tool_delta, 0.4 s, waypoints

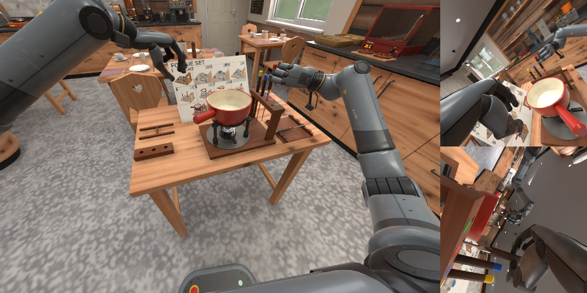R 191 200 580, -61 2 79, -75 -33 -57, 2, tips 17 33 107, 25 56 109, 6 45 63, -14 43 56. L -137 163 485, 23 94 24, -63 34 -70, 26, tips 17 -25 123, 25 -68 125, 6 -68 124, -13 -40 67. Base. Camera 1287, 0 71 70, 100 0 0

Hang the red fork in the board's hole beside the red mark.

R539487502500500500498t502506497i500494497m500499500r500500500 L500500500500500500499t500500500i500500500m500500500r500500500
